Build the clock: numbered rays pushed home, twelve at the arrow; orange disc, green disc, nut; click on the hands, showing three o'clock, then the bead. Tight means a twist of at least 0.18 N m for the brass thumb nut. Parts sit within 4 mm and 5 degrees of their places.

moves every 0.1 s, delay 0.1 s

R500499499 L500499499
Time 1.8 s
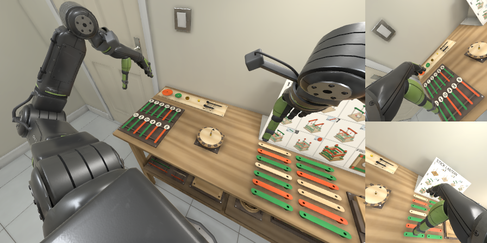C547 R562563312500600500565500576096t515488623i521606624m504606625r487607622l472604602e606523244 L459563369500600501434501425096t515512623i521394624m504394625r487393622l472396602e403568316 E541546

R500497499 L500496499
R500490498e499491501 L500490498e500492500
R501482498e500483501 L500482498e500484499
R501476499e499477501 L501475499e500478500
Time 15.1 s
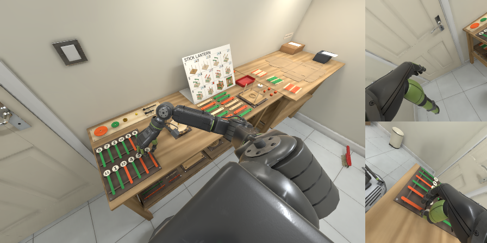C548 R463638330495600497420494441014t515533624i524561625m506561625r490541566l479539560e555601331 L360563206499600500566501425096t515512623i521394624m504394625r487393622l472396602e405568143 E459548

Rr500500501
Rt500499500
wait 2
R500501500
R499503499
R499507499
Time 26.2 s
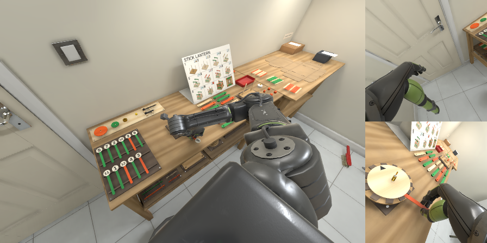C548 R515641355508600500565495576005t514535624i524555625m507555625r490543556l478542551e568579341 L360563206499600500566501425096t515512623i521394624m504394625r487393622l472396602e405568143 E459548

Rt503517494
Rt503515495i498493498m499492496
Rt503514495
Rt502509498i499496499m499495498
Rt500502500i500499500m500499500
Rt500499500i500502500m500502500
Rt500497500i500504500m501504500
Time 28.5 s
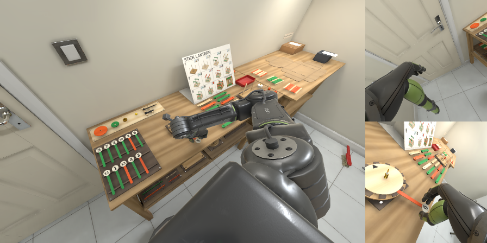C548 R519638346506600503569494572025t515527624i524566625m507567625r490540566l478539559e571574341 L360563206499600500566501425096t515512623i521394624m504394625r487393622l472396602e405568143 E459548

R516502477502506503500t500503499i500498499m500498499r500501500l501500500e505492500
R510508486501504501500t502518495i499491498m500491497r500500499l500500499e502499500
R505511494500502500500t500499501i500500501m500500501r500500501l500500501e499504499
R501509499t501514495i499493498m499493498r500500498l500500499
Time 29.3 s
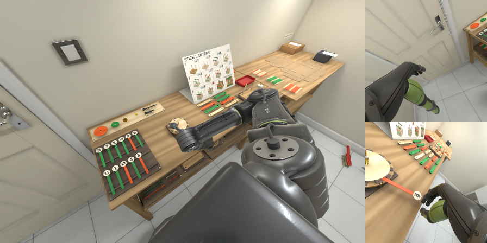C548 R524642340503600504574494567017t515531624i524563625m506563625r490540566l478539560e572574341 L360563206499600500566501425096t515512623i521394624m504394625r487393622l472396602e405568143 E459548

hold
hold
R501499502t500499500
R501498504
R500498505
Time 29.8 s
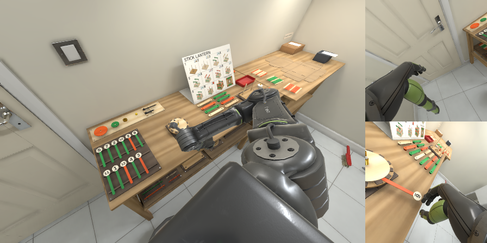C548 R524642341503600505574494567018t515530624i524563625m506563625r490540566l478539560e573574341 L360563206499600500566501425096t515512623i521394624m504394625r487393622l472396602e405568143 E459548

R499499504500501499500
R497499504
R496499504500500500500
hold
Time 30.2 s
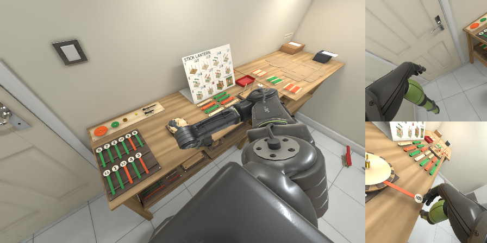C548 R523642342505600504574494567018t515530624i524563625m506563625r490540566l478539560e571574341 L360563206499600500566501425096t515512623i521394624m504394625r487393622l472396602e405568143 E459548

R498500501
R496500500500502501500
R493500498500503500500
R490501495500504500500i500501501e486503505
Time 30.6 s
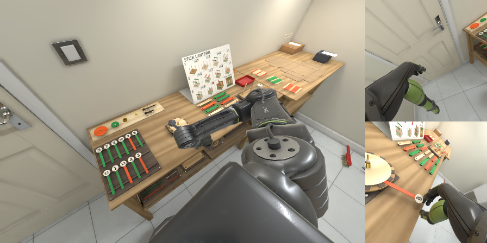C548 R521642341505600504576494564018t515530624i523563625m506563625r490540566l478539560e569575342 L360563206499600500566501425096t515512623i521394624m504394625r487393622l472396602e405568143 E459548

R489501494500505501500e482497508
R491500496501505501500e484496507
R493500497501504500500e487499505
R495500499500502500500
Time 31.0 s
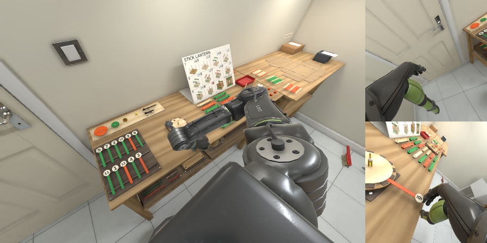C548 R518642339505600504580494559019t515530624i523564626m506563625r490540566l478539560e563574344 L360563206499600500566501425096t515512623i521394624m504394625r487393622l472396602e405568143 E459548

R497499500
R497499502i501499499
R497500504
R496500506i502499499
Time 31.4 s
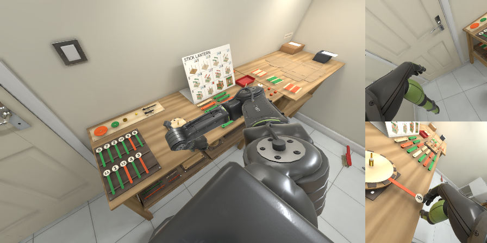C548 R517642339505600504581494559018t515530624i523563625m506563625r490540566l478539560e562575344 L360563206499600500566501425096t515512623i521394624m504394625r487393622l472396602e405568143 E459548

R494499508i502500500
R493499510
R492499511i502501501
R493499510i502502501
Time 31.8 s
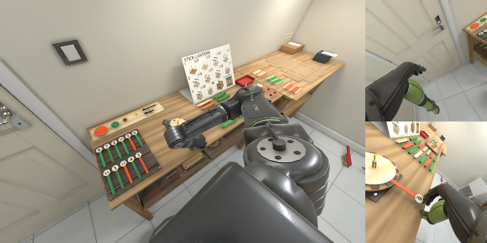C548 R515642341505600503581494559018t515530624i523562625m506563625r490540566l478539560e561574345 L360563206499600500566501425096t515512623i521394624m504394625r487393622l472396602e405568144 E459548

R494499509
R495499507
hold
Ri502502500
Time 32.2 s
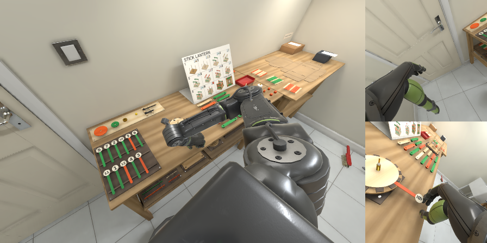C548 R514642342505600503581494558018t515530624i524563625m506563625r490540566l478539560e560574345 L360563206499600500566501425096t515512623i521394624m504394625r487393622l472396602e404568144 E459548

R497500505
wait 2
Ri502502501
hold
R497499504
R499499502
R500499500
R502499499
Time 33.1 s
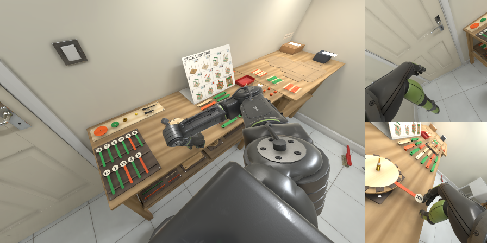C548 R515642342505600504581494558019t515530624i524564626m506563625r490540566l478539560e561574345 L360563206499600500566501425096t515512623i521394624m504394625r487393622l472396602e405568144 E459548

R503499498i501501500
R503496498
R502492499e500493502
R501487500i499499500e497485505
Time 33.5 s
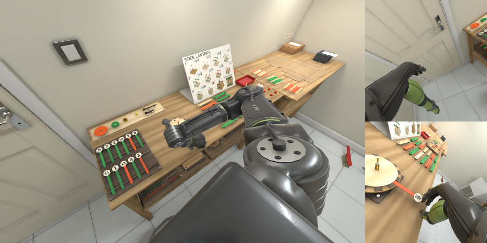C548 R516641341505600504581494559019t515530624i525565626m506563625r490540566l478539560e562573345 L360563206499600500566501425096t515512623i521394624m504394625r487393622l472396602e405568143 E459548

R499483500500499500500e496483506
R493486499499494500500e493490504
R485493498499488499500e488497504
R472497498498477500500e480497505
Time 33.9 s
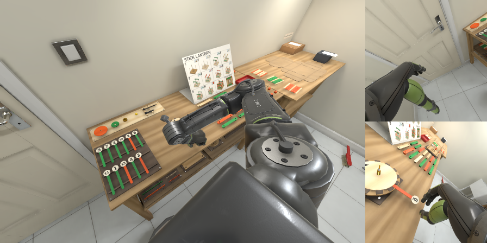C548 R513636341504600504577494564019t515530624i524564626m506563625r490540566l478539560e558569347 L360563206499600500566501425096t515512623i521394624m504394625r487393622l472396602e405568143 E459548

R460499497498467500500i499498499
R450499496497459500500t500504499i499496499m500498499r500500499l501500499
R443499495497454501500t500502500i500498500m500498500r499500500l501500500
R441499494497452502500t500503500i500499500m500499500r500500499l500500499e477489504
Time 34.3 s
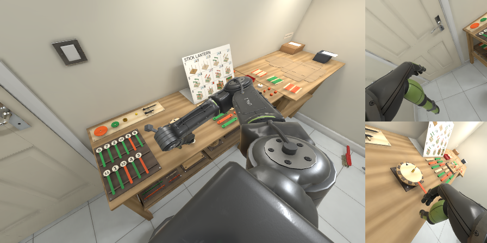C548 R494635339504600502534497594015t515532624i524561625m506562625r490540566l479539559e547567349 L360563206499600500566501425096t515512623i521394624m504394625r487393622l472396602e405568143 E459548

R440499494498451502500t500505499i500498500m500498500r500500497l500500498e480486504
R441499495498452502500t500501500i500499500m500499500r501500500l500500501e484486503
R441499495498451502500t500498500i500501500m500500501r500500501l500500501e487487502
R442499495498451503500t500497501e488488501
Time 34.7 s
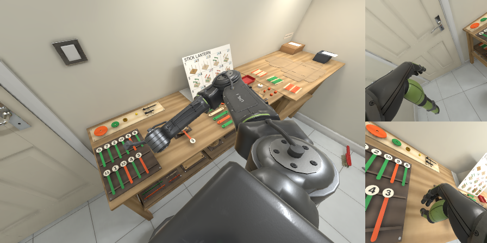C548 R464635336502600501454500589012t515534624i524560625m506561625r490540565l479539559e538561350 L360563206500600500566501425096t515512623i521394624m504394625r487393622l472396602e405568143 E459548

R441498495498451503500m500501500e485487501
R441499495498452503500e475487499
R443499495498453503500e467484497
R457497497499465504500e471486496
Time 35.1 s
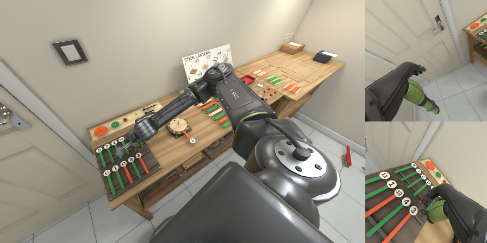C548 R441635333500600499409501542015t515532624i524561625m506562625r490540566l478539560e527555349 L360563206499600500566501425096t515512623i521394624m504394625r487393622l472396602e405568143 E459548

R472496499500478504500e478488496
R480498499499483503500
R482499499499484502500
R480498500500484502500e476493492
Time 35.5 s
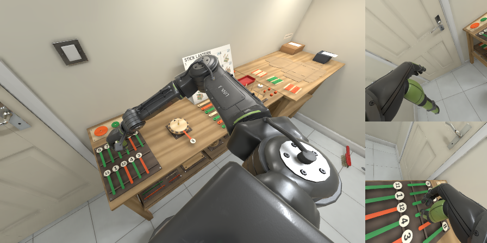C548 R427635331498600498400498504015t515532624i524561625m506562625r490540566l478539560e517549347 L361563206499600500566501425096t515512623i521394624m504394625r487393622l472396602e405568143 E459548

R479498501501484501500e484508495
R478499500501482501500e491526496
R478499498501481502500e492536495
R478499497500481502500e488537491
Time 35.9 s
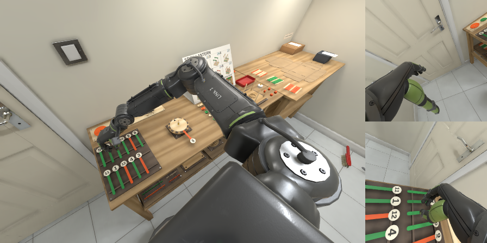C548 R418635331497600498402497482015t515532624i524561625m506562625r490540566l478539560e512558345 L361563206500600500566501425096t515512623i521394624m504394625r487393622l472396602e406568143 E459548

R479499498500481501500e482534487
R477501498501480502500e475533481
R475505498502478502500e464528473
R480507498501482501500
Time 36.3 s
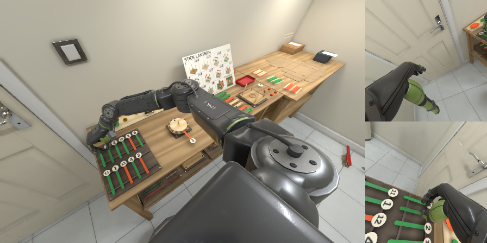C548 R408635330496600496412495454015t515532624i524561625m506562625r490540566l478539560e501571336 L361563206499600500566501425096t515512623i521394624m504394625r487393622l472396602e405568143 E459548

R489507499501490501500
R497504501501496501500
hold
hold
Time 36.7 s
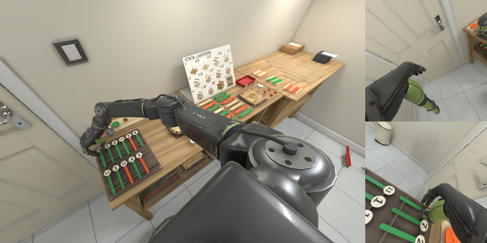C548 R403638329495600496419494441015t515532624i524561625m506562625r490540566l478539560e495574331 L361563206500600500566500425096t515512623i521394624m504394625r487393622l472396602e406568143 E459548

hold
hold
hold
hold
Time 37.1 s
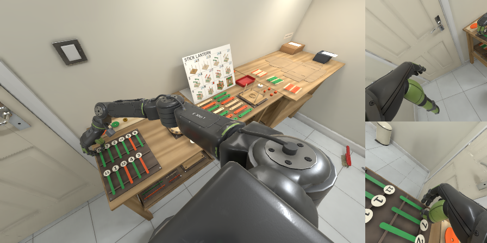C548 R403638329495600497419494442015t515532624i524561625m506562625r490540566l478539560e494574331 L361563206499600500566501425096t515512623i521394624m504394625r487393622l472396602e406568143 E459548

hold
R501499499
R501501498
R500506498
R501511498
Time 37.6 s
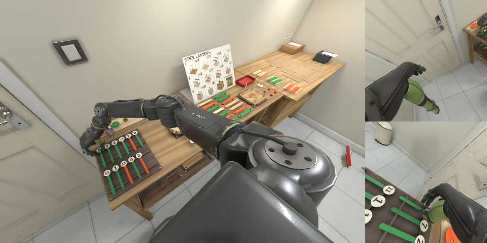C548 R403639329495600497419494442015t515532624i524561625m506562625r490540566l478539560e494575330 L361563206499600500566501425096t515512623i521394624m504394625r487393622l472396602e406568143 E459548

R501513498
R501514499
R501509500
R502504500
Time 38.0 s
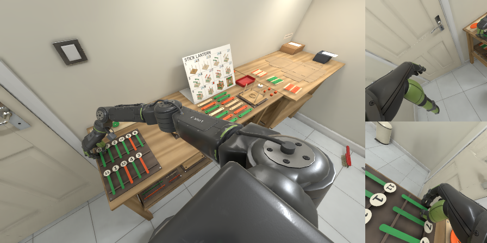C548 R402645329495600496419494442015t515532624i524561625m506562625r490540566l478539560e492578327 L361563206500600500566501425096t515512623i521394624m504394625r487393622l472396602e406568143 E459548

R502503500
Rt499504500i500496500m500496500
hold
Rt499504500i500495500m500496500
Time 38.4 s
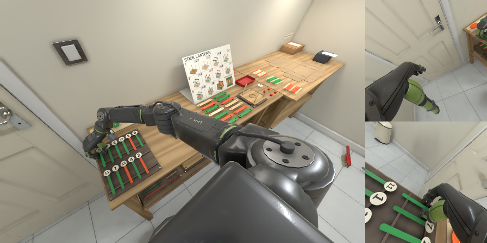C548 R402645329495600497419494442012t516534624i524560625m506560625r490540566l478539560e492578327 L361563206499600500566501425096t515512623i521394624m504394625r487393622l472396602e405568143 E459548

Rt499505498i499498499m500498499
Rt501521492i498491497m499491496r500500498l501500498
Rt504536482i497484492m499484491r500500497
Rt505541476i496480490m499481489l501500497
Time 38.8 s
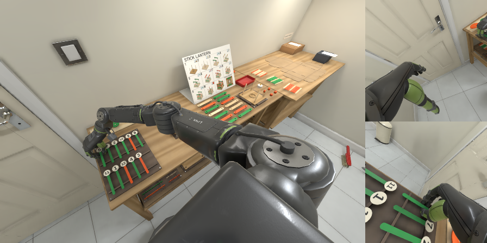C548 R402645329495600497419494442005t516537623i523557625m506557624r490540565l479539559e492578327 L361563206499600500566501425096t515512623i521394624m504394625r487393622l472396602e405568143 E459548

Rt505539477i496479490r500500497
Rt505539477i494481491r500500497l501500497
Rt505538479i493483492m499482490
Rt505534482m500483491r500500497l500500498
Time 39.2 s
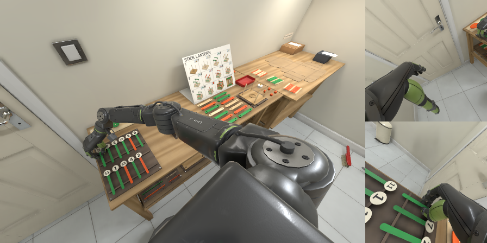C548 R402645329495600497419494442004t515538623i522557625m505557624r490540561l479539556e492578327 L361563206499600500566501425096t515512623i521394624m504394625r487393622l472396602e405568143 E459548

Rt505532483i496483492m499484491l500500498
Rt504529486i492487494m500486493r500501497l500500498
Rt504525489i493488495m504488494l500501498
R502499499t504526488i498485494
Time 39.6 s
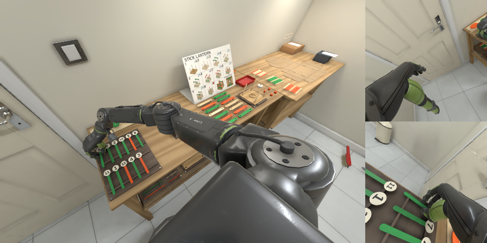C548 R402645329495600497419494442004t516538623i522558625m506556624r490540558l479539553e492578327 L361563206499600500566501425096t515512623i521394624m504394625r487393622l472396602e405568143 E459548

R502495499r500501499l500501499
R502485499t502526488l500501499
R503476501t502527488i498484493r499501499
R509476503500504500500
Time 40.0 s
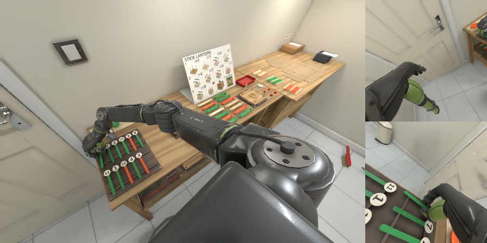C548 R403641329495600497419494442004t517538623i522558625m506556624r490541557l478541552e495575330 L361563206500600500566500425096t515512623i521394624m504394625r487393622l472396602e406568143 E459548

R517480504500509499500t502528487i498483493m499487494r499501499l500501499
R531489508500516498500e538482529
R542495511499522498500t501527488i498484494m499488494r500501499e548476531
R547499512499525499500t501525489i497485494r500501500e546472526
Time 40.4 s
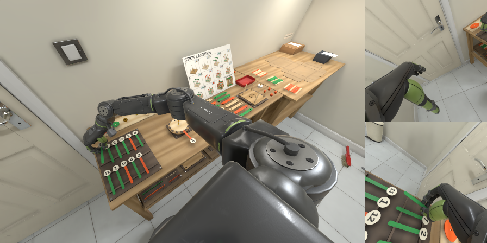C548 R412635332497600498410496457004t516538624i524557625m506556625r490542556l478542551e511567343 L361563206500600500566501425096t515512623i521394624m504394625r487393622l472396602e406568143 E459548

R548499511499526498500t501524490i497486494m500489494e541466520
R547499510499525498500t502522491i497488495m500490495e540474514
R549500509499526497500t502521491i497489495m500491495e545497509
R548499510499527498500t502520492i497490496e550515504
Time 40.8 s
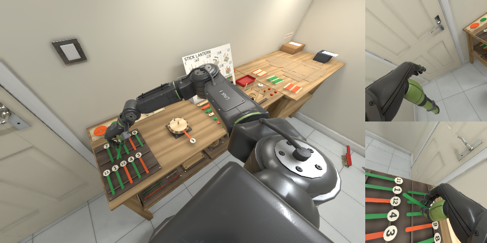C548 R435634338499600499400499499005t515537624i524556625m506557625r490543556l478542551e530558350 L361562206500600500566501425096t515512623i521394624m504394625r487393622l472396602e405568143 E459548

R552500514500530498500e552517500
R560501517501534498500t503524490i497488495m500489495e554512497
R564499519502536498500t503526489i497486494m500489494e552505494
R567499519502537497500t503526488m500488494
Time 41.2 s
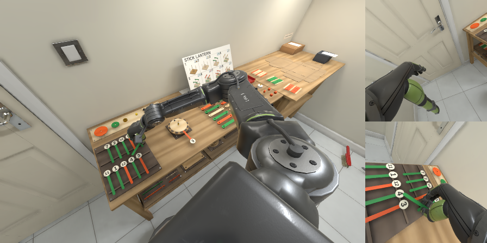C548 R457635345501600500409501541005t515537624i523557625m506557625r490543556l478542551e554563348 L361563206500600500566500425096t515512623i521394624m504394625r487393622l472396602e405568143 E459548

R566498519502538497500
R566501519502538497500
R567501520503538498500t503525489m498489494
R567500519503537498500
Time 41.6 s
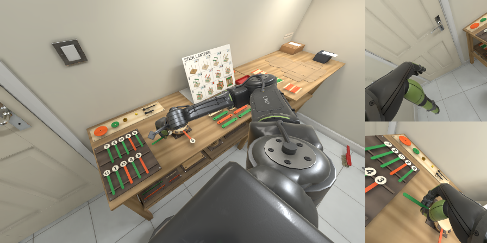C548 R485635354504600502446501584004t515538624i523557625m507557625r490543556l478542551e573563343 L360563206499600500566501425096t515512623i521394624m504394625r487393622l472396602e405568143 E459548

R566500519503537498500e528491487
R563501518503535498500
R557502516503532498500
R545504513502526498500
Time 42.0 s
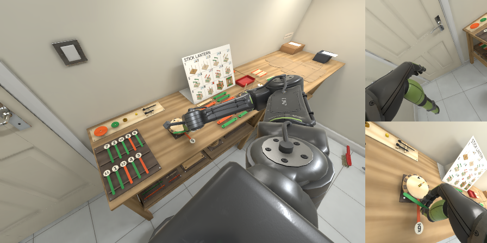C548 R516636363507600504502496600005t515537624i523557625m506557624r490543556l478542551e584560337 L360563206499600500566501425096t515512623i521394624m504394625r487393622l472396602e405568143 E459548

R532504510502518498500
R518504506501510499500
R508504502500505499500
hold
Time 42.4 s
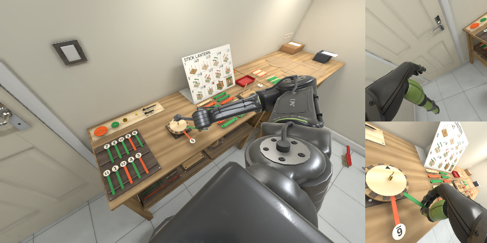C548 R525637366509600504521494598005t515537624i523557625m506557624r490543556l478542551e587560335 L360563206499600500566501425096t515512623i521394624m504394625r487393622l472396602e405568143 E459548

hold
hold
hold
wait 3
R499500500
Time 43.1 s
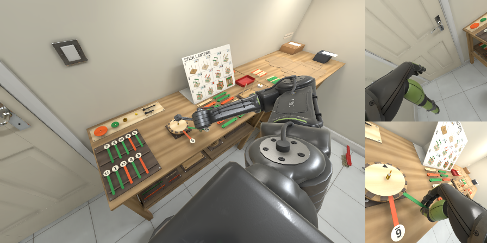C548 R525638366509600504521494598005t515537624i523557625m506557624r490543556l478542551e587560336 L360563206499600500566501425096t515512623i521394624m504394625r487393622l472396602e405568143 E459548

hold
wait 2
R501500500
R500502500
R499506500501499500500
